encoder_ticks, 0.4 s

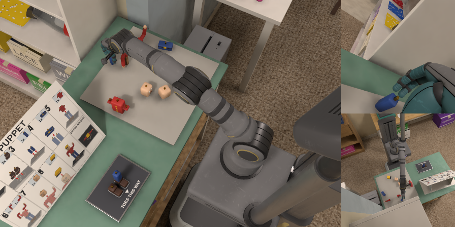R joints -5 50 -26 66 15 32 11, 663 -125 119, -1 2 -100, 89 -46 -2, 42, tips 12 12 104, 18 66 105, 4 66 105. Torso joints 568. Base. Camera 124 475 1198, 18 -41 -89, -88 -47 3
1997,2614,1757,2804,2219,2415,2170,42,12,12,104,18,66,105,4,66,105,568,0,0,2048

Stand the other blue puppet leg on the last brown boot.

2058,2762,1731,2585,2225,2490,2237,42,13,12,104,18,66,105,3,66,105,568,0,0,2048
